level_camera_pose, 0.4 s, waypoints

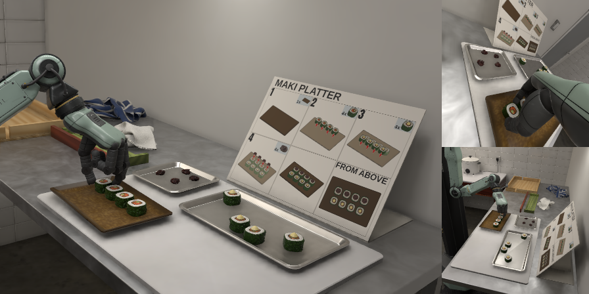R -232 423 1078, 0 100 0, 99 0 -15, 23, tips 20 26 148, 21 82 150, 8 52 82, -13 49 74. Base. Camera 473, 2 29 96, 100 -7 0
R442606520500600500599500485023t500500500i500500500m500500500r500500500 B500500500

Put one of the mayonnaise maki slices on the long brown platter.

R451597515500600500598500482037t500492500i499512500m500500506r500499506
